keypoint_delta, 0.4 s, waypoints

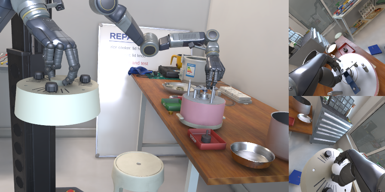R -189 154 632, 0 100 0, 89 0 -45, 32, tips 14 23 124, 23 70 125, 7 71 125, -10 43 56, -22 42 51. L 325 274 1214, 0 100 0, -9 0 100, 15, tips 15 -32 124, 23 -61 125, 6 -63 125, -10 -43 56, -22 -42 51. Base. Camera 460, 2 28 96, 100 -9 0

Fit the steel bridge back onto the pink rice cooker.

R500500500514499493486499507t503528491i498487497m500487495r500500500l501499501 L500508500500499486498499515t500488497i499504499m500508497r500500500l500500500 B500500500
